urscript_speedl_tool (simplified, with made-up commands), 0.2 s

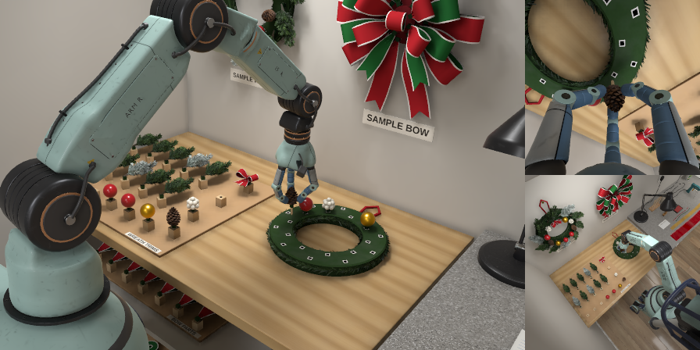R 92 592 1119, 0 100 6, -91 -2 42, 26, tips 0 -19 145, 19 12 146, -18 11 145. Base. Camera 690, 1 43 90, 100 -3 0

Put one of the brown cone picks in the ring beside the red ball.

speedl(in_tool([0.020, 0.000, 0.017, 0.00, 0.00, 0.00]), a=5)
rq_move(235)
set_thumb([0.000, 0.000, 0.000])
set_index([0.000, 0.000, 0.000])
set_middle([0.000, 0.000, 0.000])
set_base([0.000, 0.000, 0.00])
